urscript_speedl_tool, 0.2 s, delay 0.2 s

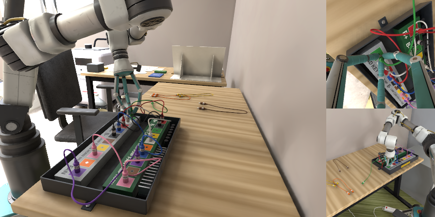R -118 284 702, 21 93 -31, 26 -36 -90, 8, tips 0 -10 198, 9 6 199, -8 6 198. Base. Camera 346, 1 36 93, 100 -2 0

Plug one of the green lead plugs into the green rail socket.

speedl(in_tool([0.004, 0.002, 0.004, 0.00, 0.00, 0.00]), a=5)
rq_move(242)
set_thumb([0.000, 0.000, 0.000])
set_index([0.000, 0.000, 0.000])
set_middle([0.000, 0.000, 0.000])
set_base([0.000, 0.000, 0.00])
